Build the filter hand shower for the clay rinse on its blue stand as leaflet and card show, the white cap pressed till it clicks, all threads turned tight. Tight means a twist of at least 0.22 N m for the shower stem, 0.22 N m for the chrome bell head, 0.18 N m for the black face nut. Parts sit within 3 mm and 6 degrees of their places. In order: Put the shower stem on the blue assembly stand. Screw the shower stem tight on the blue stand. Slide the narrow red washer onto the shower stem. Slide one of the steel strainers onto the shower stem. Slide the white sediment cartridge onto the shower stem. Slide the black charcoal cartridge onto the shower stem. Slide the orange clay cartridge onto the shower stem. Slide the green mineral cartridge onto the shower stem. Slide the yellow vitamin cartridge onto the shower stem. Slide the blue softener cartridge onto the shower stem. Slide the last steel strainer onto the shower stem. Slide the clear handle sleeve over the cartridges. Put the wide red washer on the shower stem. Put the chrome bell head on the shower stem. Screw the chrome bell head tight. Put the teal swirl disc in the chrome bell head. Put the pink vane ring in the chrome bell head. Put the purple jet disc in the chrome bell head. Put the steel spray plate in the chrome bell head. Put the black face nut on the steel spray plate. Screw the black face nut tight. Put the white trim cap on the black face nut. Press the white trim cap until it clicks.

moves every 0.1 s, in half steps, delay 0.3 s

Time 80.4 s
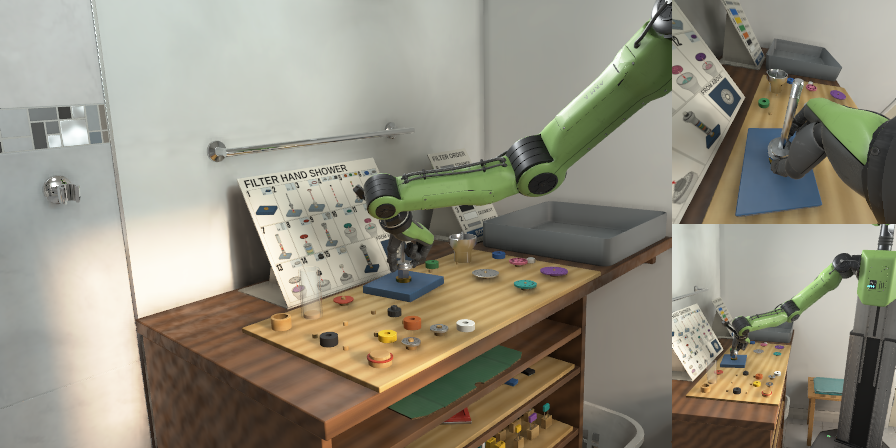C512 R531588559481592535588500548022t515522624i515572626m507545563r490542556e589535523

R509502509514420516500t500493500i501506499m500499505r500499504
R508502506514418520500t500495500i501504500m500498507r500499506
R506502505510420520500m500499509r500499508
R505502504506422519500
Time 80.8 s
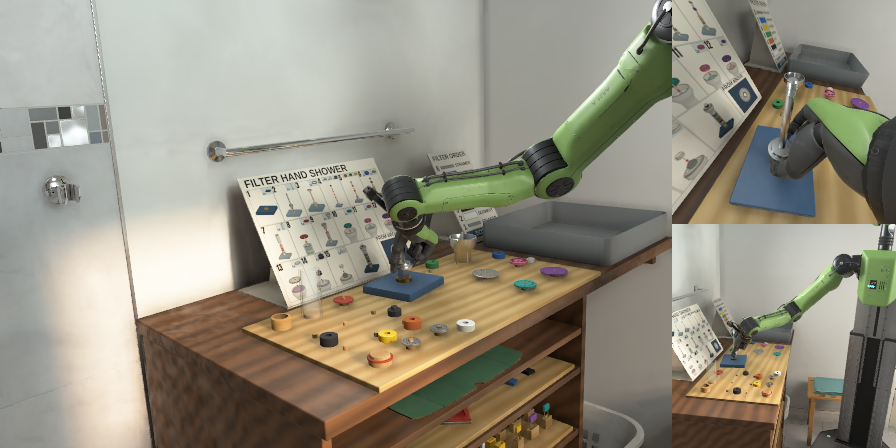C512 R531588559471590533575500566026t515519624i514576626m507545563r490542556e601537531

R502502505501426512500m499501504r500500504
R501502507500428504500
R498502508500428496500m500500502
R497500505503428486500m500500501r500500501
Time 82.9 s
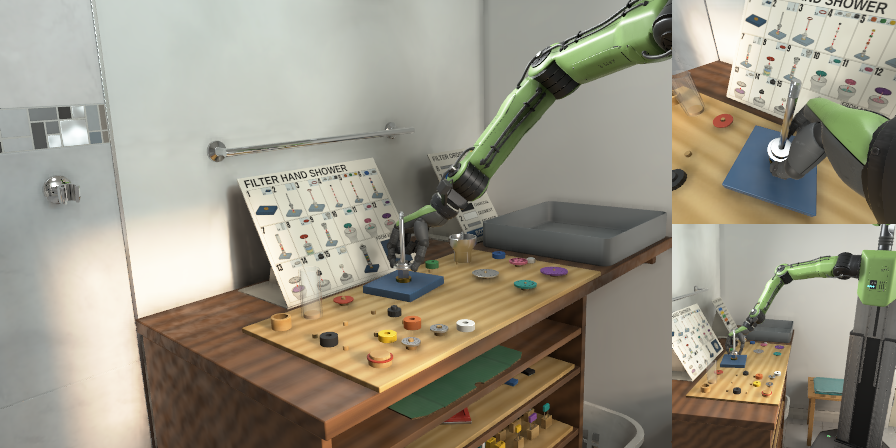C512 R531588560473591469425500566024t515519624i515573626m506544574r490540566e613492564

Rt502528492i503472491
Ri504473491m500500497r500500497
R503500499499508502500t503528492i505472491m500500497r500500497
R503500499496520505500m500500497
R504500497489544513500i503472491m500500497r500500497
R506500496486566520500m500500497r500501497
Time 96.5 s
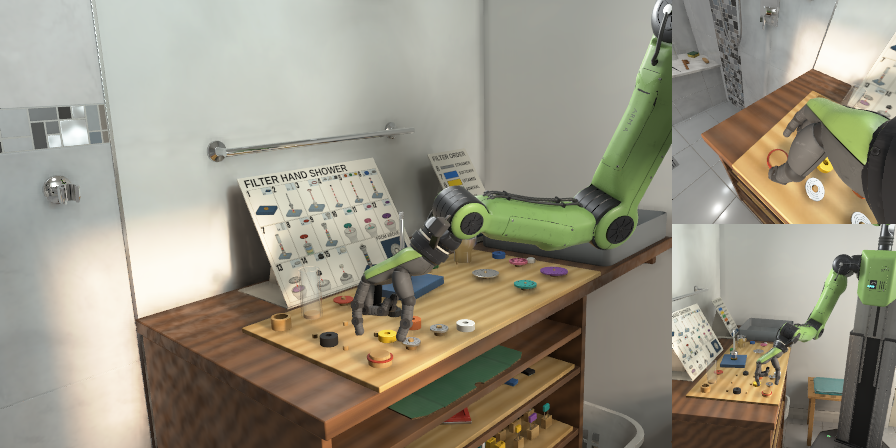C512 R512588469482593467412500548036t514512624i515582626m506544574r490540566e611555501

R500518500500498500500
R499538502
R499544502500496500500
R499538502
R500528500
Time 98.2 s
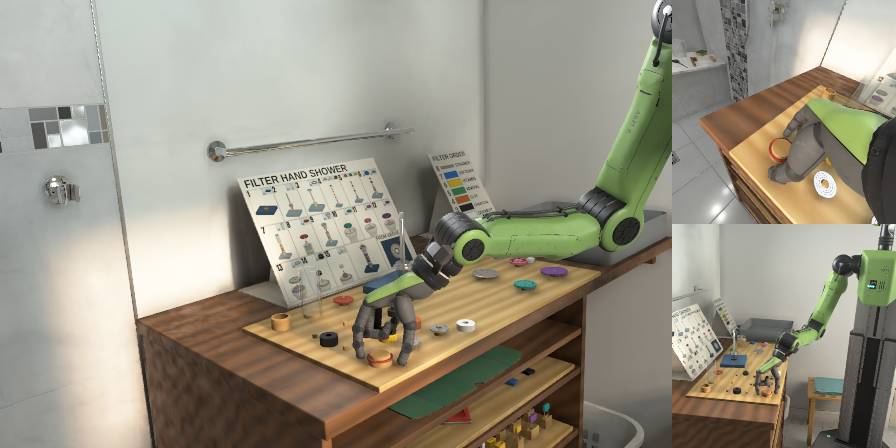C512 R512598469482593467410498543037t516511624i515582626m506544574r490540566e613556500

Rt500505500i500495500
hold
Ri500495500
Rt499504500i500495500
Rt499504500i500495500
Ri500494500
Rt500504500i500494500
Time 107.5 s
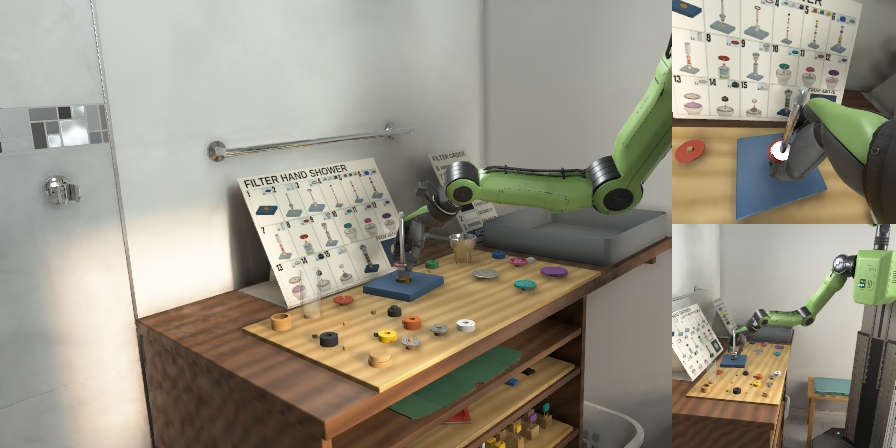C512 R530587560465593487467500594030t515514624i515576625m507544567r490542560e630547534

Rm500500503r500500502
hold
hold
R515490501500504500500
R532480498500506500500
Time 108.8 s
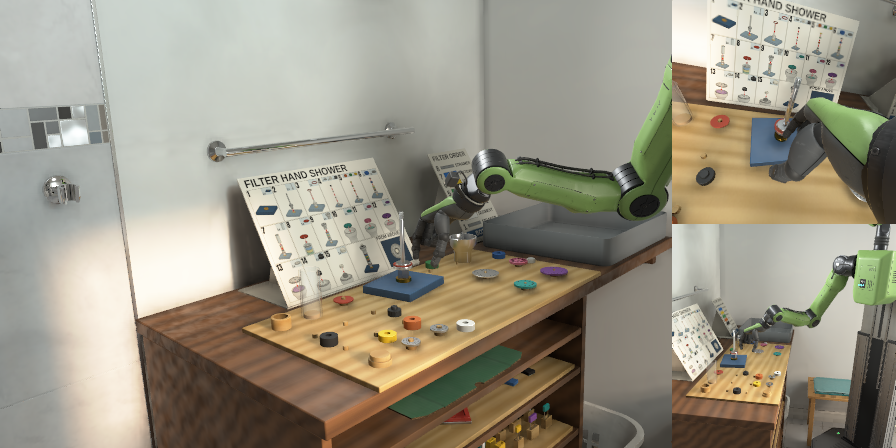C512 R540581542469594484454500589033t515514624i515579625m507544574r490540566e640551533

R471514383501456498500
R468516384503458499500
R467516386503458499500
R466516388503460499500
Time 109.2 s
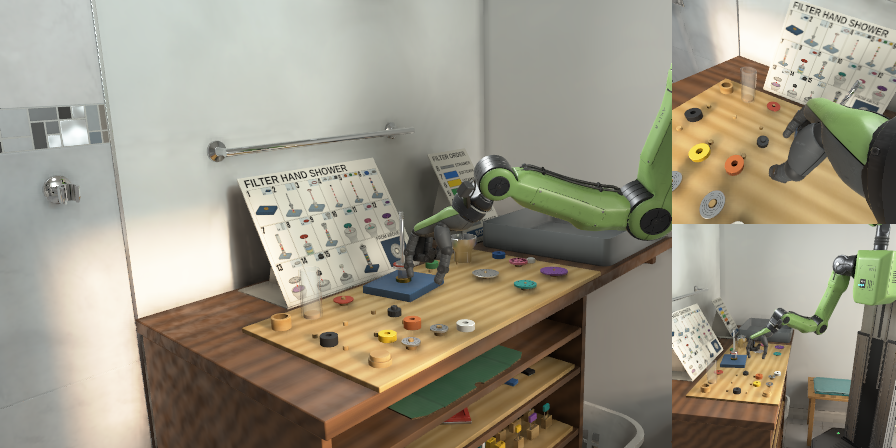C512 R536583518478595477428500569033t515514624i515579625m507544574r490540566e637557517

R467516395501464498500
R470516407501470498500
R478510431501476498500
R486506455500484500500
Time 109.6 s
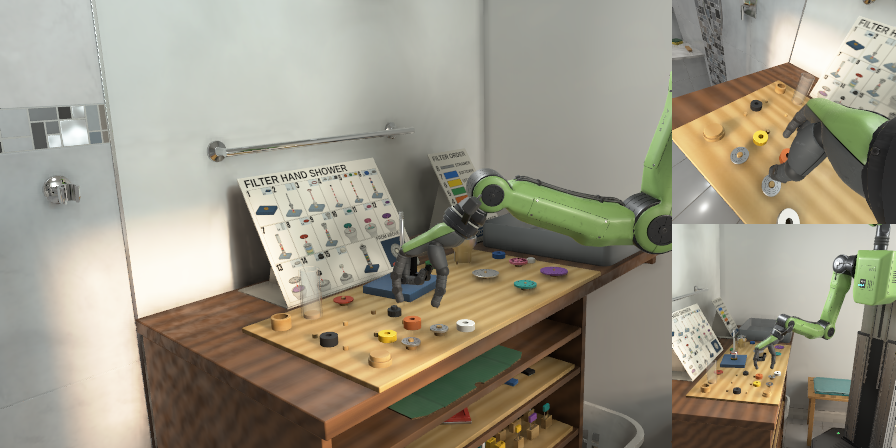C512 R529586495486595473411500545033t515514624i515579625m507544574r490540566e631559499

R493502479
R499502493500498500500
hold
hold
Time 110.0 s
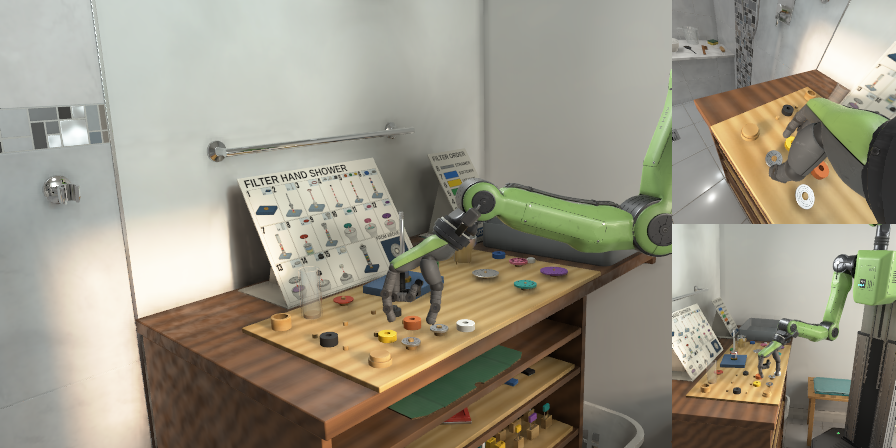C512 R525589482491596472405500531033t515514624i515579625m507544574r490540566e626557489

hold
R501516498499500502500t500503500i500497500
R501530498501500503500t501507499i501493499m500500498r500500499
R501538498501500503500t500502500i500498500m499500500r500499500
R501538498501500503500
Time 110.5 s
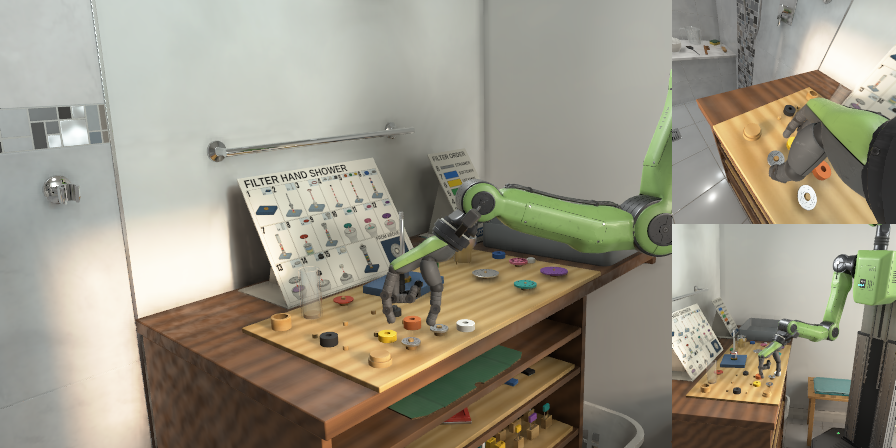C512 R525589482491596472405500531033t515514624i515579625m507544574r490540566e625557489

R500530500501500503500m500500501r500500501
R500518500
R500508500
hold
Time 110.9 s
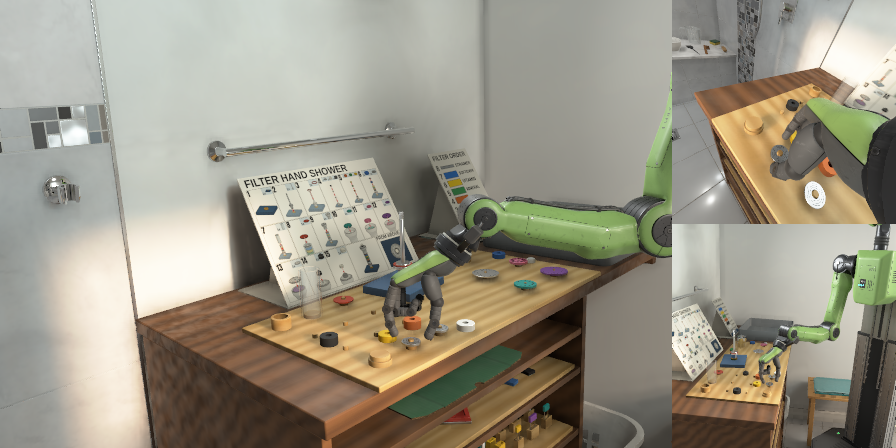C512 R525596482490596473405498531028t515517624i515576625m506543574r490540566e627558489

hold
hold
Rt500506500i500495500
hold
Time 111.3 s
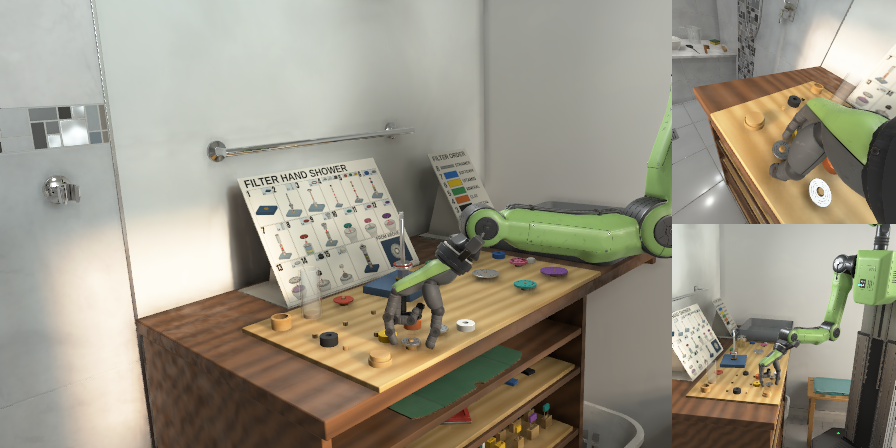C512 R525598481489596473405498531029t515516624i515577625m506544574r490540566e628558489

Ri500495500
Rt500505500i500495500
Rt500504500i500495500
Rt500504500i500495500
Rt500505500i500495500
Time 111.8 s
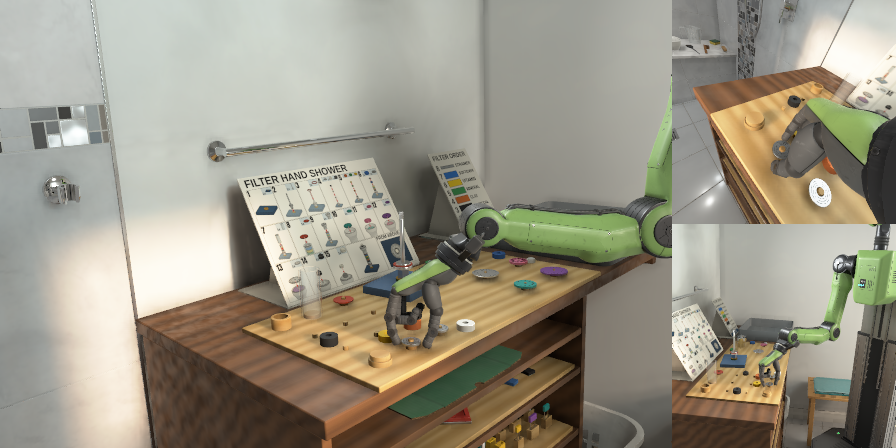C512 R525598482489596473405498531021t515522624i515572625m506544574r490540566e628558489

Rt500502499i500498499
Rt500506498i500494498m500500499r500500498
Rt500510497i501490497m500500497r500500497
R500492500
R500478500500500496500t501509498m500500497r500500497
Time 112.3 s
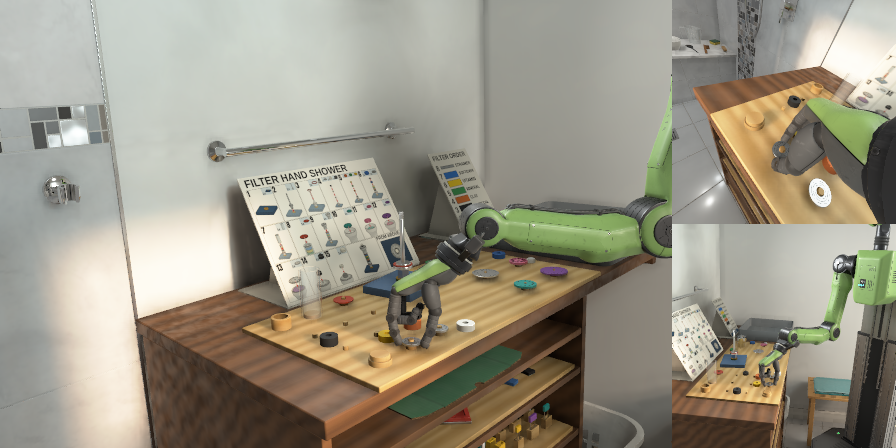C512 R525598482489596473405498531016t515525625i515569626m506544574r490540566e628558489

R502456514498504495500i502490498m500500497r500500497
R505434536499512497500t501509498m500500497
R509424558500518500500i501490498m500500497r500500497
R513424578500524500500t501510498m500500497
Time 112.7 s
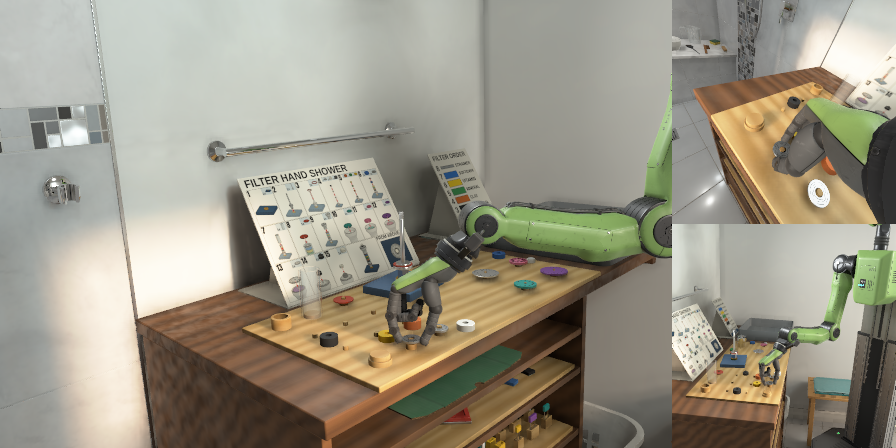C512 R525596481490596473405499531015t515526624i515568625m506544571r490540563e627558489

R516430590500530500500m500500497r500501497
R517434597500534500500m500500497r500501497
R517440602501538498500
R516442604501540498500m500501498r500501498
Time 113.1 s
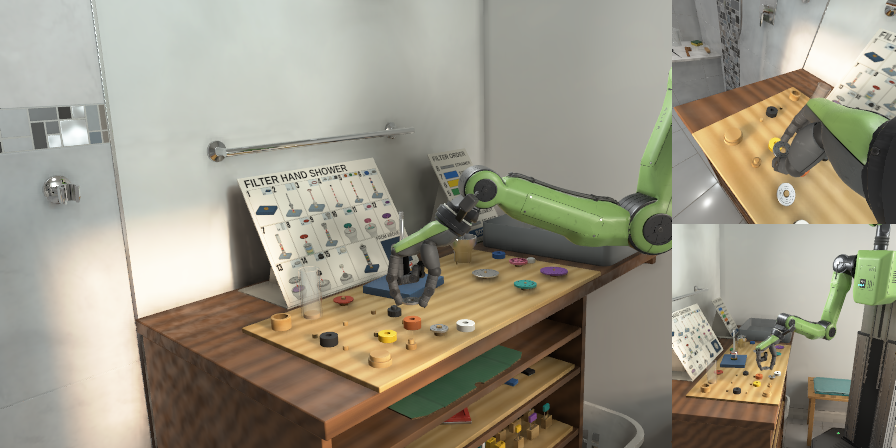C512 R527584490488596473408500540015t515526624i515567625m507544568r490540560e626557496

R516446604500542500500
R518448605500544500500
R518454605501546498500
R517456602501546498500
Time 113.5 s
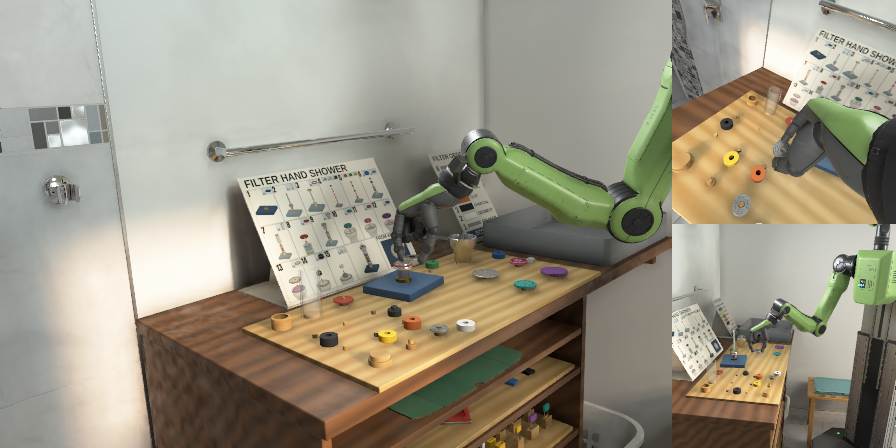C512 R530570511482596477421500562014t515526624i515568625m507544564r490541557e625555511

R517462602501546498500
R518466600502544501500
R516474595502542501500
R515484588500540500500
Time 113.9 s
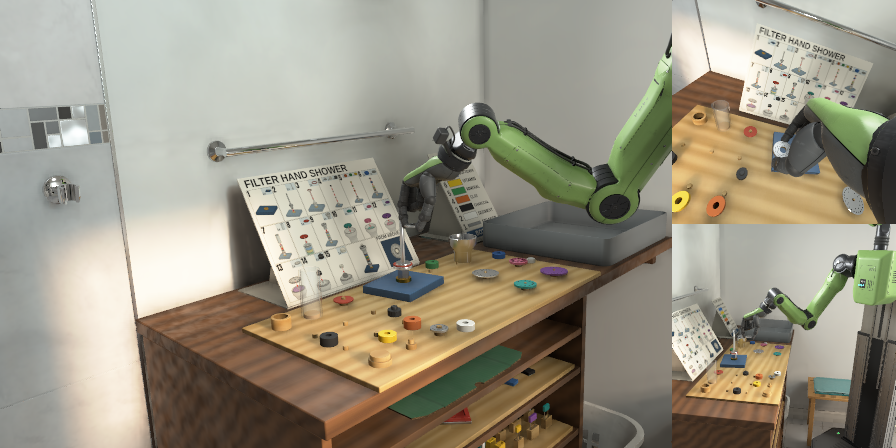C512 R533559535475596484448500585015t515526624i515568625m507545563r490542556e623549527

R512496571501532498500
R508510546501518498500
R506514525500508500500
hold
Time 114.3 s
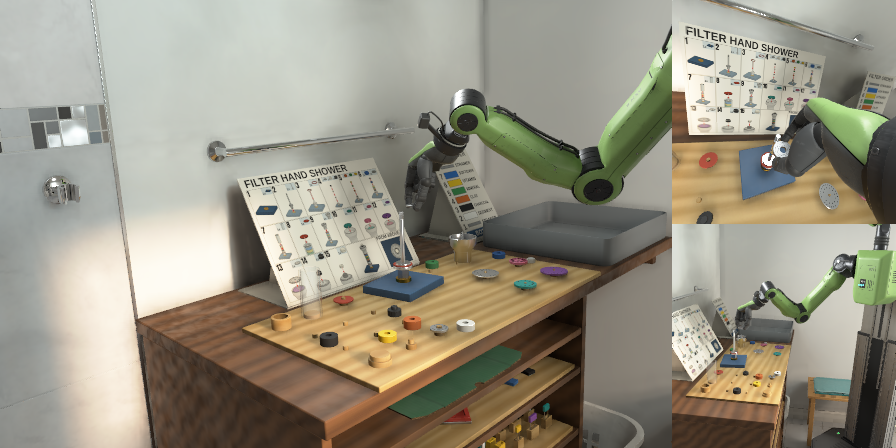C512 R536554554471595493477500597015t515526624i515568625m507545563r490542556e622542538

hold
hold
hold
R502500501500500500500
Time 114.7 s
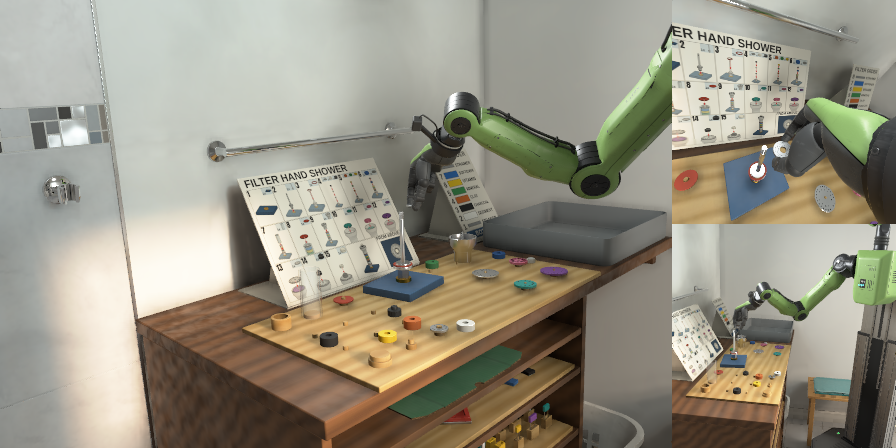C512 R537555561471596495486500599015t515526624i515568625m507545563r490542556e623541541

hold
hold
Rt500510498i502489497m500500499r500501500
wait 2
R487500496500494500500
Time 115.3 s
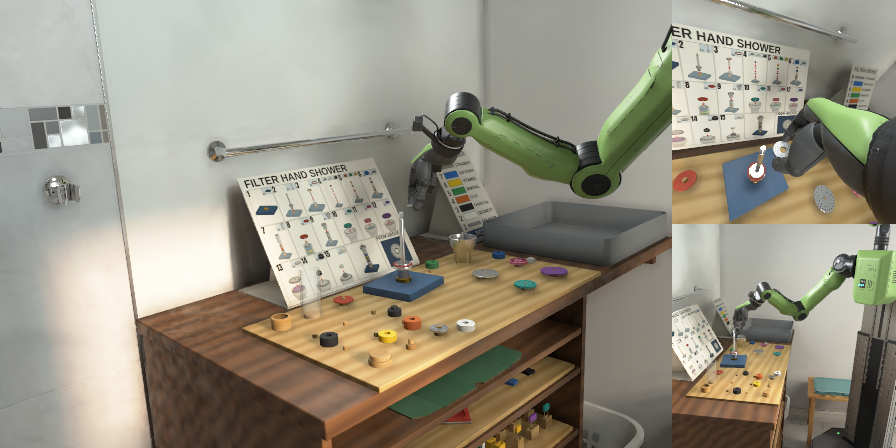C512 R537555561471596496486500599015t515526624i515568625m507545563r490542556e623540541

R475500492500490500500
R467502490500486500500
R469506491500486500500
R477506493500490500500
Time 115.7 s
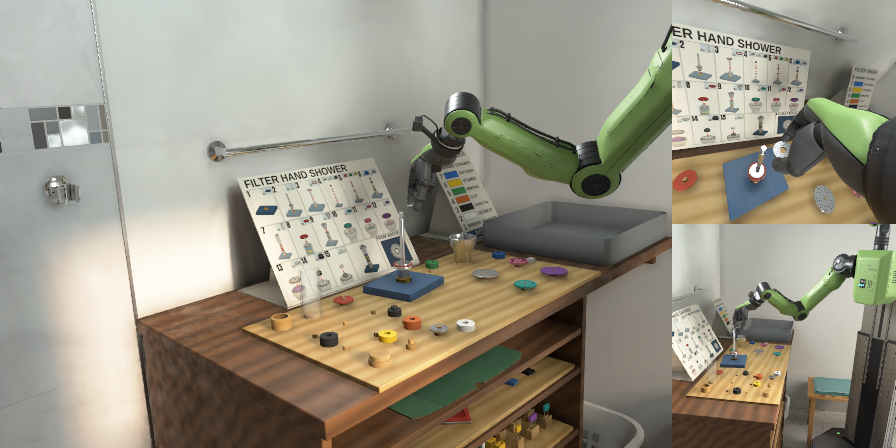C512 R537555561471596496485500599015t515526624i516567625m507545563r490543556e623541540

R488508497500494500500
R496510498
R498514499
hold
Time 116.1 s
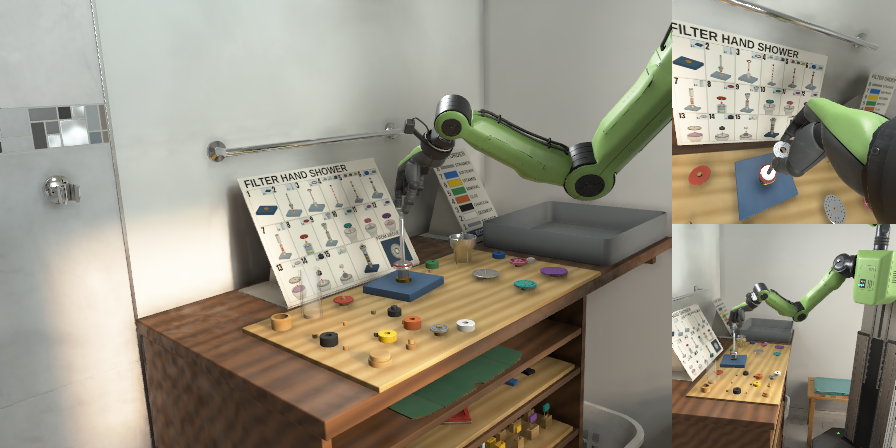C512 R531556559472596493476500597015t514526624i516567625m507545563r490543556e619541538

Rt501511498i501491498
Rt501505499i500496500
Rt501503499i500497500
Rt500503499i500496499
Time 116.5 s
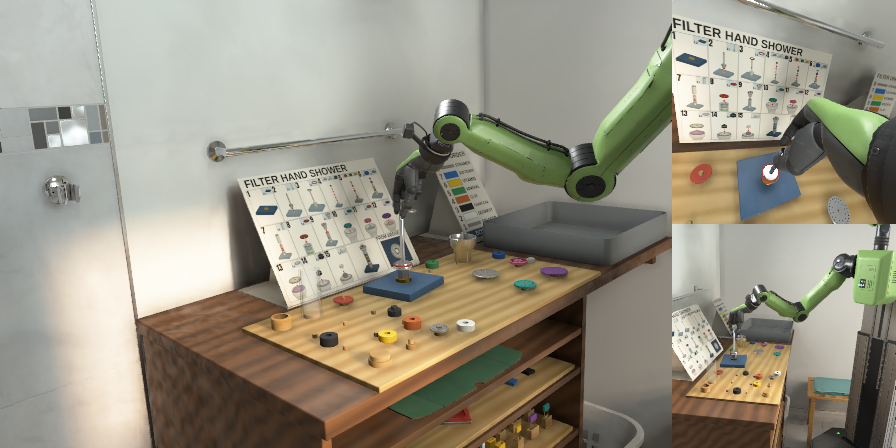C512 R530559559472596492474500597004t515533623i517559623m507545563r490543556e619541537

Rt500500501i500499500
Rt499497502i499501501m500500502r500500501
Rm500500503r500499502
Rt500499500i500499500
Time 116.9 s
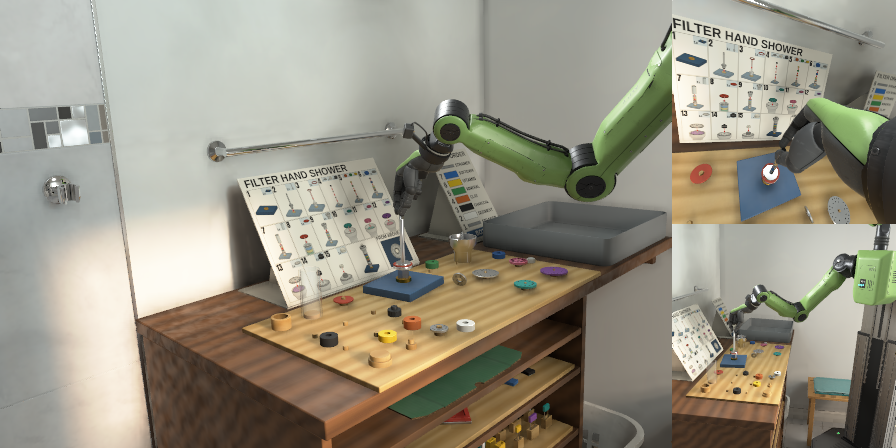C512 R530558559472596492474500597000t516537622i516557623m507545562r490543556e619541537

Rt500503499i500496499m500500502r500499502
Rt501505499i501495499r500500501
Rt501505499i501495499m500500499r500500499
R501500498t500504499r500501498
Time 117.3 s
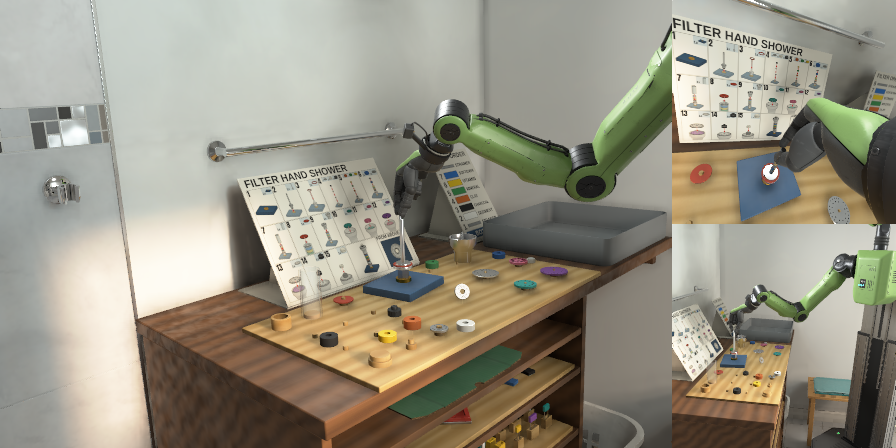C512 R530558559472596492474500597002t515535624i516559624m507544565r490542558e619541537

Rt500502499i500497499m500500498
Rt499500500i500498500m499500500r499500500
Rm500500501r500499501
R500502500m500500502r500499502
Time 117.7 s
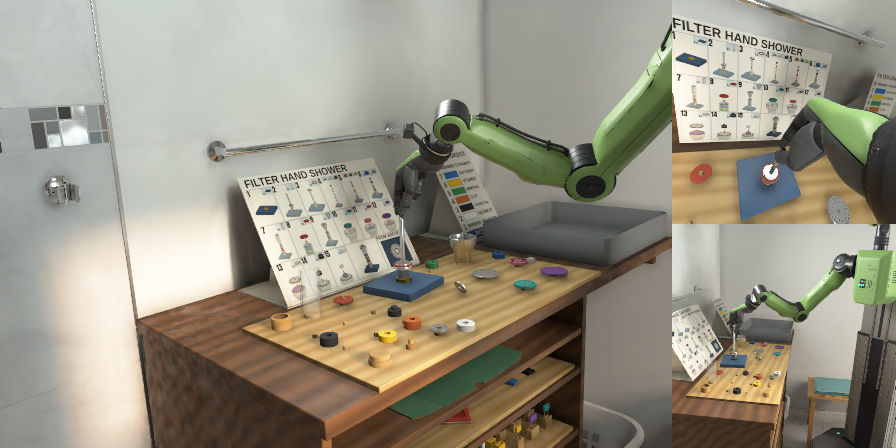C512 R530558559472596492474500597000t516537623i516557624m507544565r490542557e619541537

R500516500500498500500t500502500i500497499
R500534500500496500500m500500502
R501552498500492500500t500504500i500496499m500500501
R503560499500492500500t501504499i501495499
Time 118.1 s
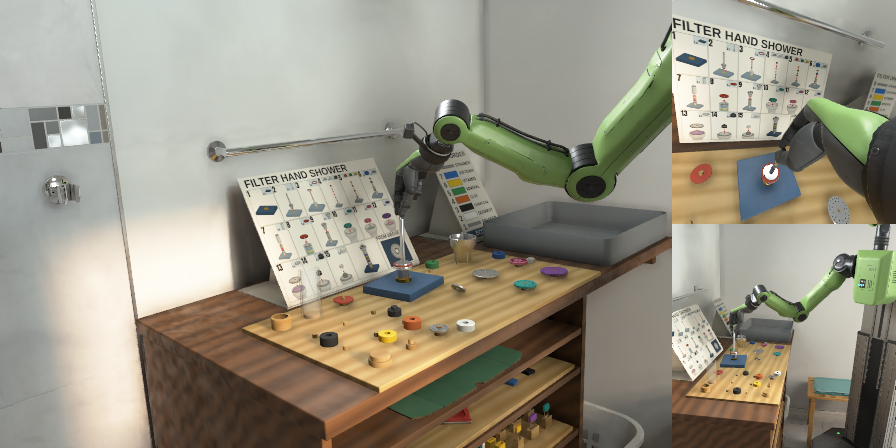C512 R530558559472596492474500597000t515537623i516557625m506544565r490542557e619541537

R502566501500492500500t500505498i501494498m500500498r500501499
R502566501500492500500t500505498i501493497r500501498
R502566501500490500500t499506498i501493497m500500497
R504562500500492500500
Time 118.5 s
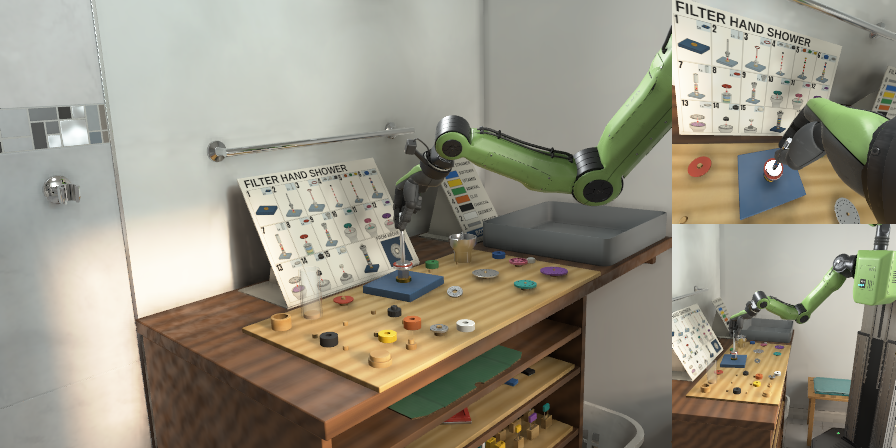C512 R530566559472596492471500596000t516538624i516557625m507544567r490542559e622543536

R506550501500494500500m500501498r500500499
R508536502501496498500t499504499
R507522504i500497499
hold
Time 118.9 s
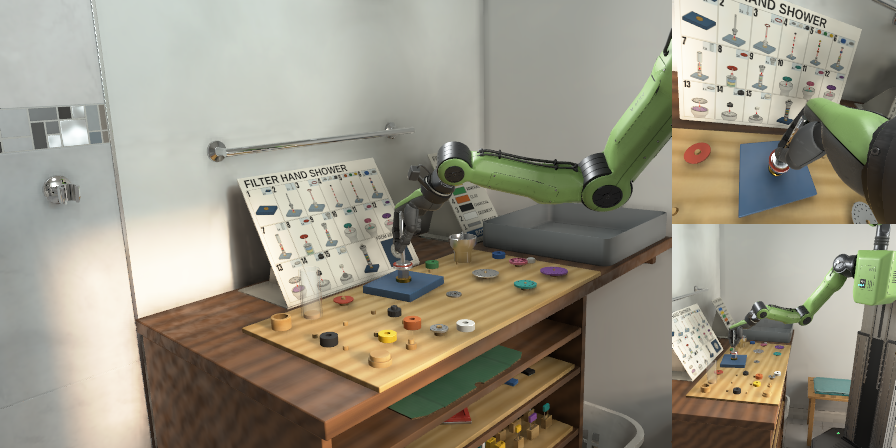C512 R529580559472595489464500593000t517541622i517552623m507544564r490543557e625546534

Rt499505498
hold
Ri501496499
R507504504t499502499i500499500m500499502r500500501
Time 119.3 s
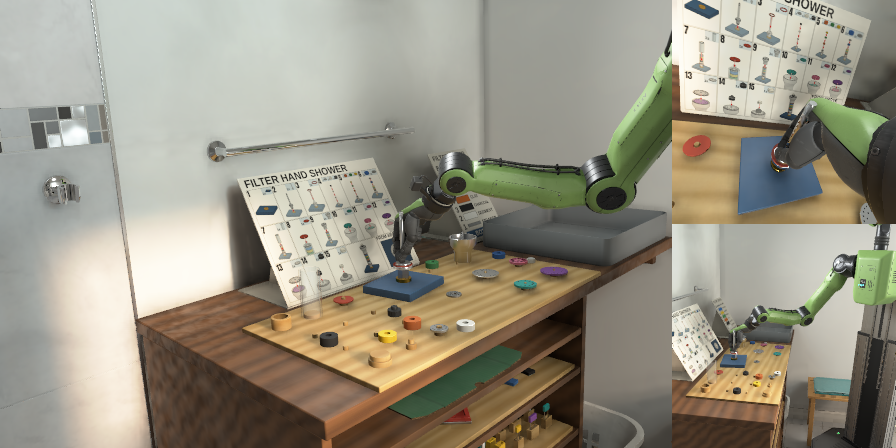C512 R529584558472595489462500592000t517540623i517552623m507545563r490543556e626547533

R507502504t499494501i499507502m500497504r500499505
R506498505t499487502i498514502m499499509r500497507
R506496505501502498500t499487501i498516502m500499506r500499506
R505494504i497515502r500499505
R501492503i498510501m500500502r500500504
R499492502t500499500i500502500m500500502
Ri501498500
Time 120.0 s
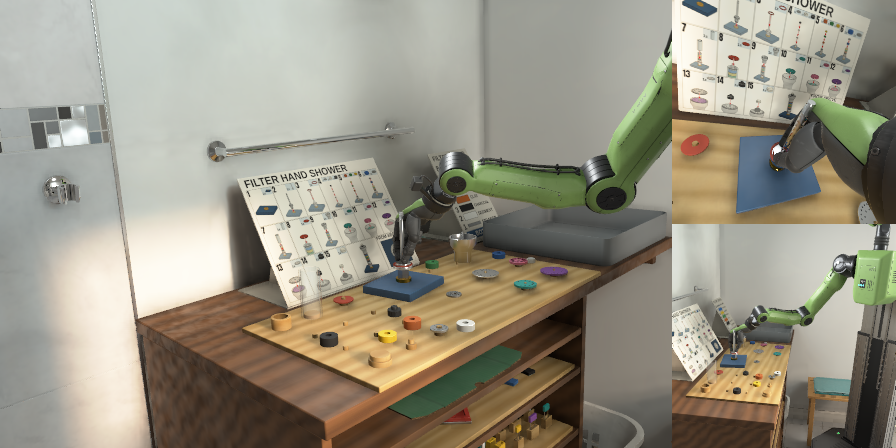C512 R530584559473596489462500593004t516533624i516559625m506543569r490541561e627547534

R500498500m500500502
Ri500498500
hold
Rt499497501i499503501m500500501
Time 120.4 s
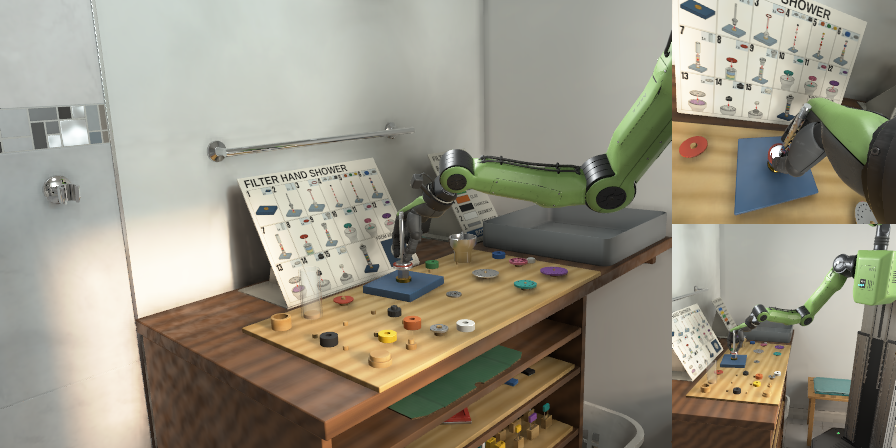C512 R530583559473596489463500593015t515526624i515570626m507543572r490540566e627546534

Rt499487503i499515502
Rt499474501i499528500
Rt500467498i500532497
Rt501473496i501523496
Rt501484497i501512497
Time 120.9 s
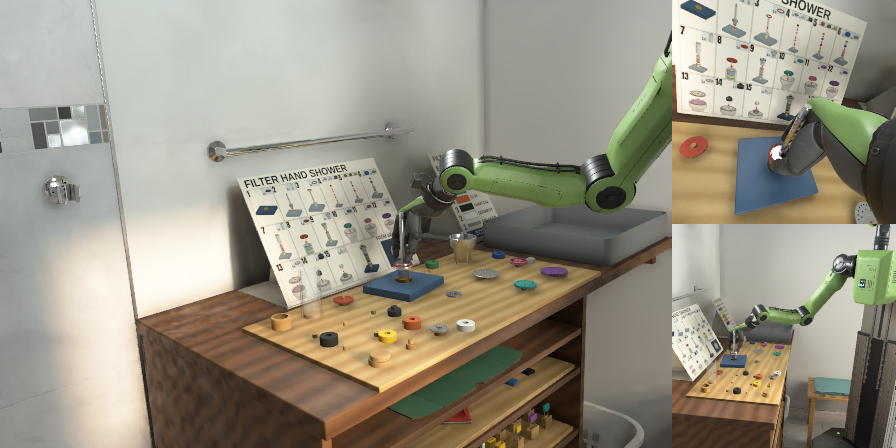C512 R530582559473596489463500593026t514519626i514577628m507543574r490540566e626546534

hold
hold
hold
hold
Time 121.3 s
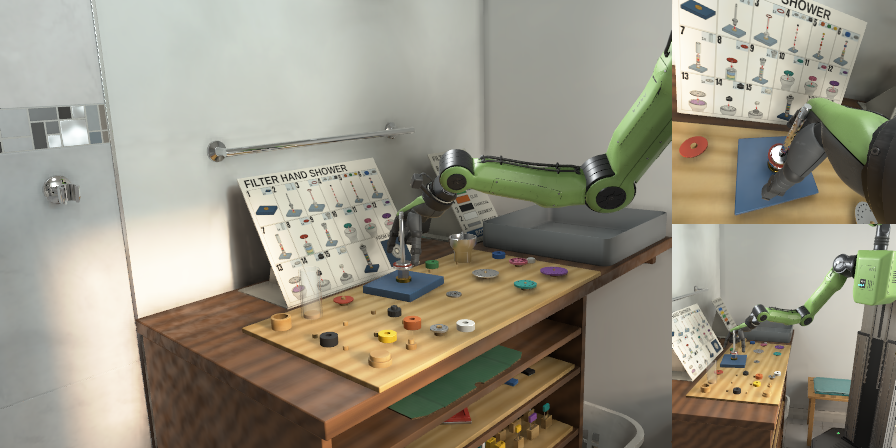C512 R530582559473596489463500593069t515490623i515604624m507543574r490540566e626546534

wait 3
R510490494500502500500t500513502i500486502
R522482486499504502500t500517500i500482498
R545486473499504502500t500515498i500484496
R569500460498502504500t500510493i500488487
R584522452498496504500t501511486i501489485
R585538450498488504500t501510485i501490488
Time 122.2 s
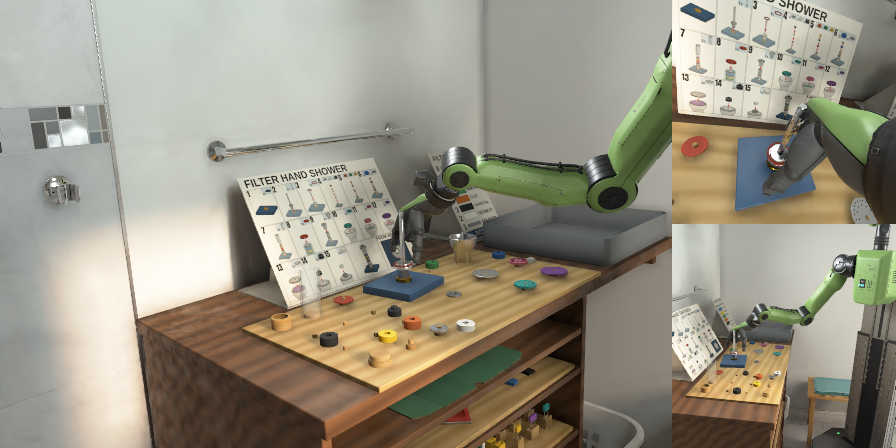C512 R532581558472595490464500593055t515498625i515593625m507543574r490540566e628547534

R570552457498484504500t500506491i501497494
R553558466498482504500t500505495i500498499
R530550479499486502500i500499499r500500499
R512536488500492500500t500502498i500499500r500499500
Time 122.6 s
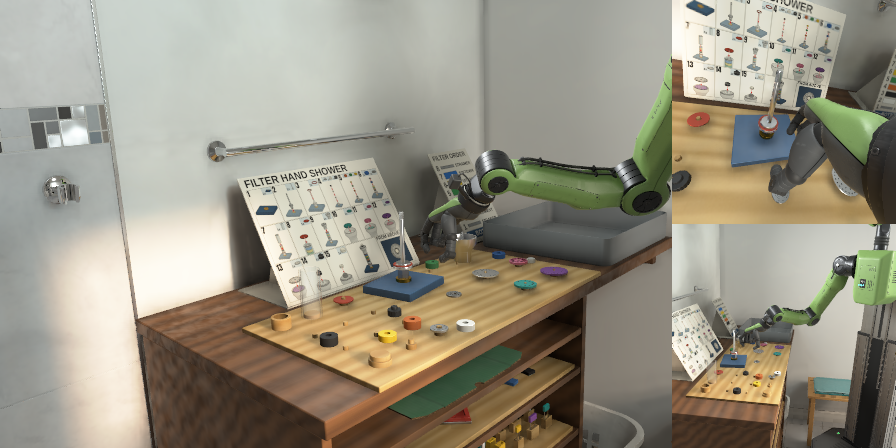C512 R548584549470595488461500592032t516513612i516577609m507543574r490540566e646549536

R503520495500496500500t500501499i500498499r500500499
Ri500500501r500500501
R500500500500500500500
R500500500i500501500
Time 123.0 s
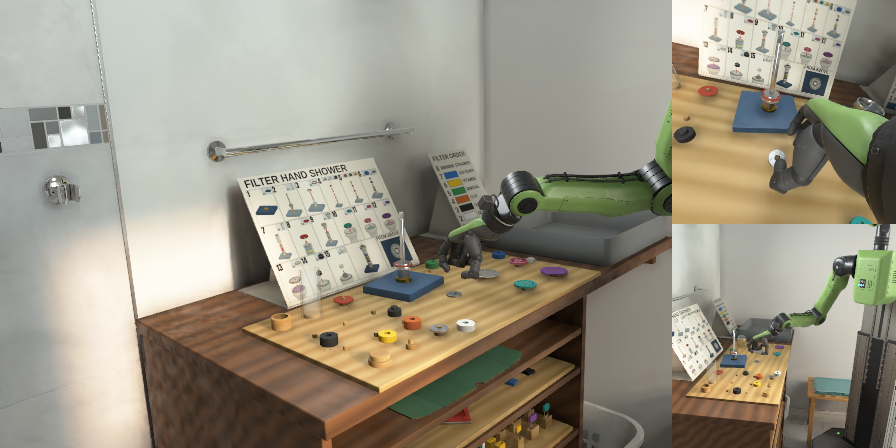C512 R555593545470594484452500588026t516518607i516575607m507543574r490540566e656550535

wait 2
Rr500500499
R500502500t500501500
R496516498500496500500t500503500i500498500m500500499
R495530497502490501500t500501500i500499500m499500500
R494536495502488501500t500502500i500498500m500500499
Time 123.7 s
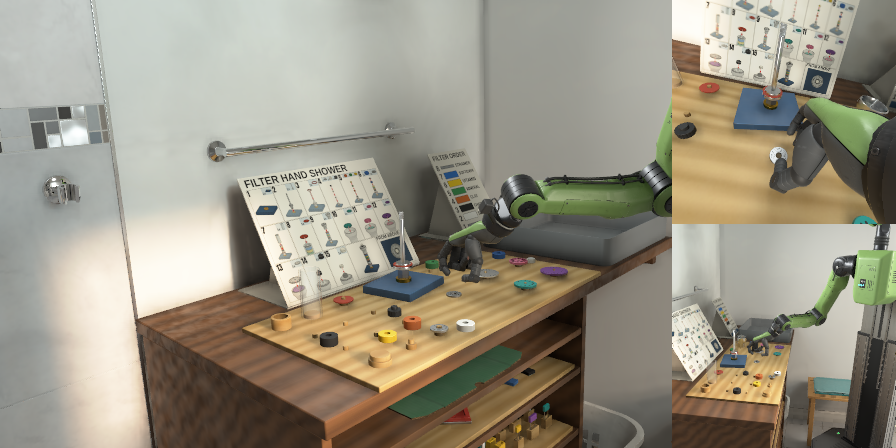C512 R555594544470594484452500588026t516518606i516575607m507543574r490540566e657550535

R495536496502490501500t500499500i500500501m500500501
R496528498500494500500
R498518499t500499500
R500508500500498500500
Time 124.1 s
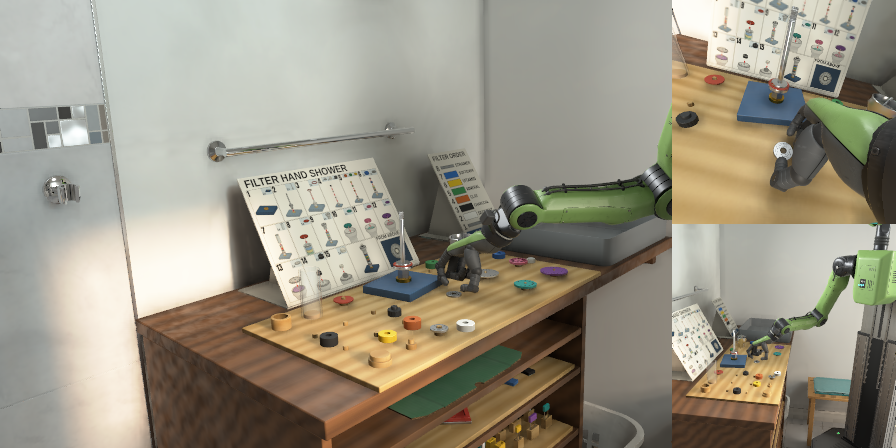C512 R554601544471594482446499584023t516520606i516574607m506543574r490540566e657551533

hold
R502506501500500500500t501500501i500499500
Rt501499501
Rt501503501i501495500
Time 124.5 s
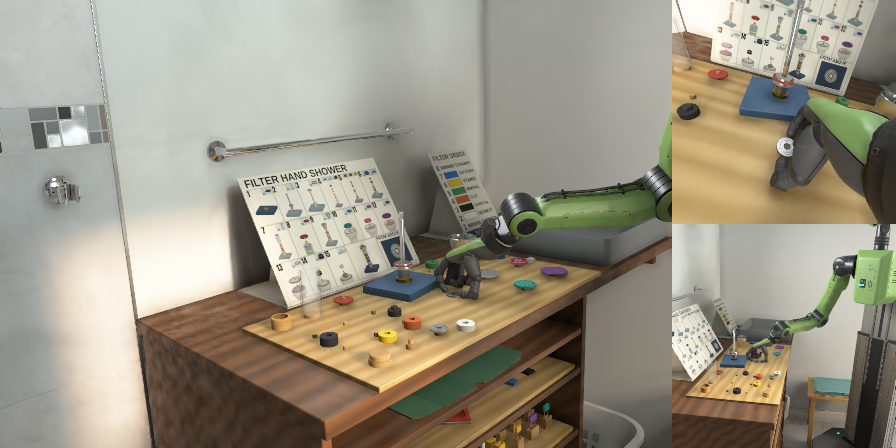C512 R554603543471594482444499583024t516520606i516575608m506543575r490540566e656552532

R499506502
Rt501503501i501495500
Ri500495500
Ri500495500
Rt501503501i500495500
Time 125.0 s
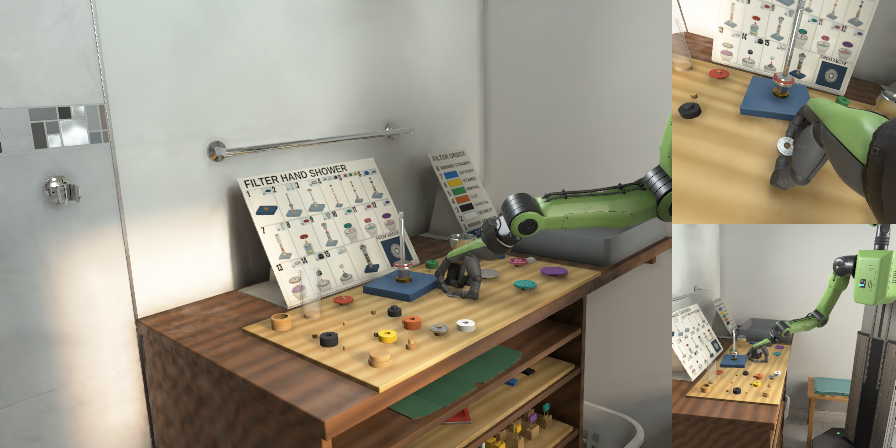C512 R554603543471594482444499583021t516522606i517571608m506543575r490540566e656552531

Rt501504501i500495500
Ri500497500
Rt501501500i501498499m500500499
Rt501503499i501495497m500500497r500500497
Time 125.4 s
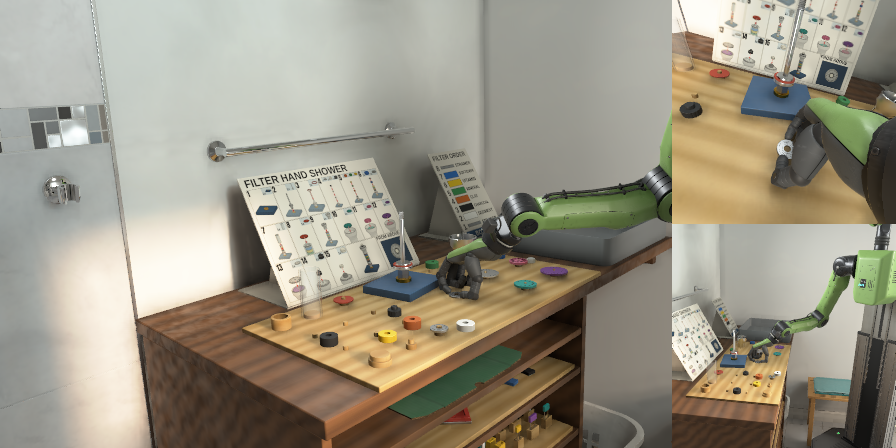C512 R554603543471594482444499583016t516523606i517566608m506543575r490540566e656552531

hold
Rm500500497r500500497
Ri501495498m500500497r500500497
R496502507
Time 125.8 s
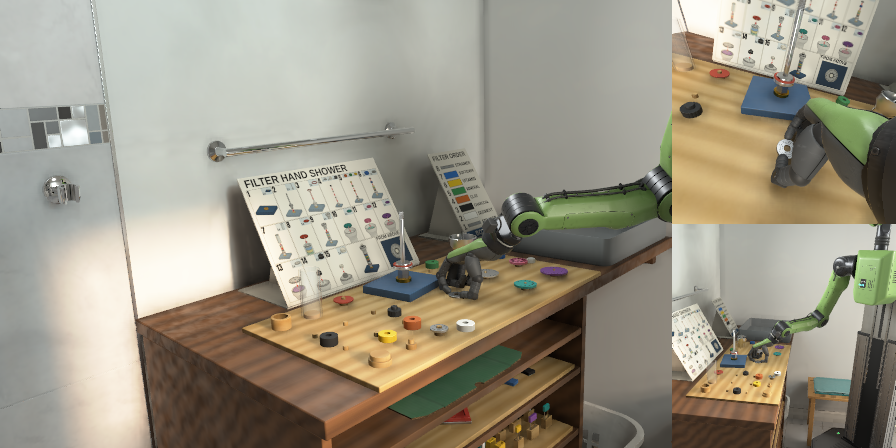C512 R554603542471594482444499583016t517524606i518566608m506543573r490540564e656552531

R496496507500502500500m500500497r500500497
R496490507500504500500
R497482505t499501499i500496498m500500497r500501498
R502478501500504500500t499500499i500497499m500501498
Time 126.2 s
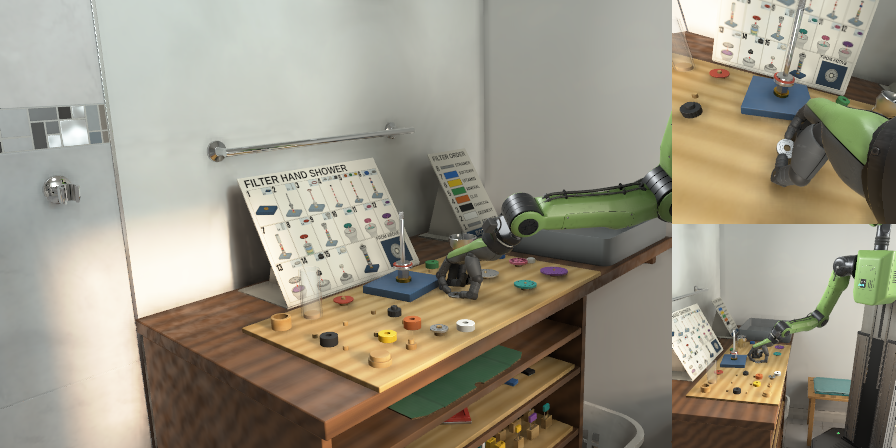C512 R554603543471594482444499583015t517525606i518566608m506543569r490540561e656552531

R503478499m500501499r500501500
R502482501500504500500m500500501
R499484502i501497499r500500501
R500488500
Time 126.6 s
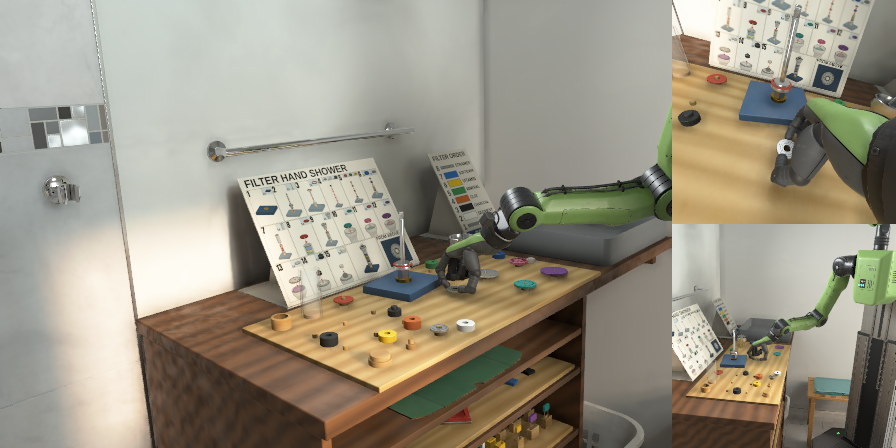C512 R554600543471594482446499584016t517524606i517566608m506544566r490541559e656552532

hold
hold
R500502500
R497498501500502500500
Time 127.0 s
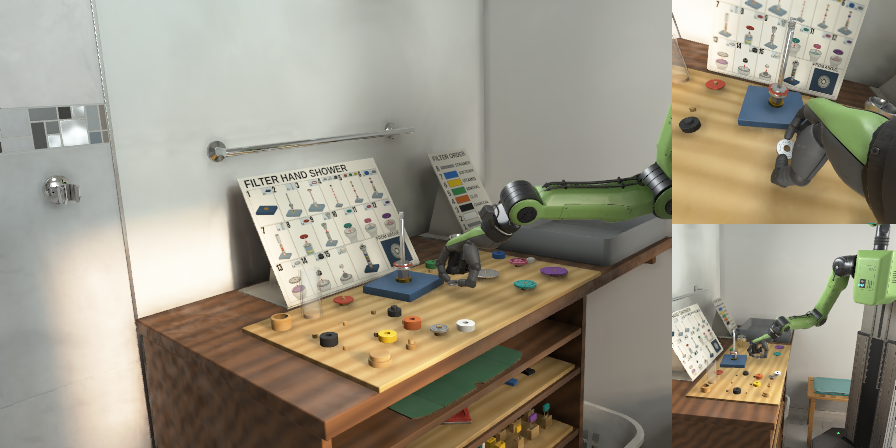C512 R554597543470594483448499585016t517524606i518566608m506544567r490541560e656551534

R491480505500506500500
R483456512500510500500
R467428526503518499500
R455406538503526499500
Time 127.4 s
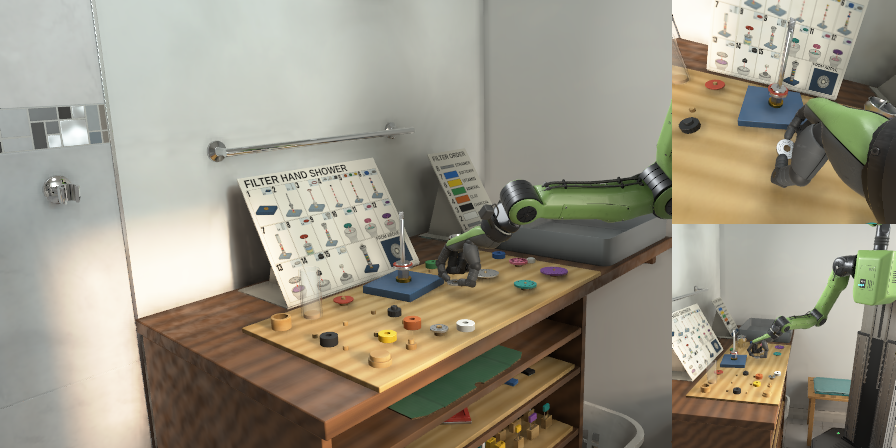C512 R554596544470594483448499586016t517524606i518566608m506544567r490541560e656551534

R449394544501530498500
R453392546500532500500
R460392545500532500500
R472402540498530499500
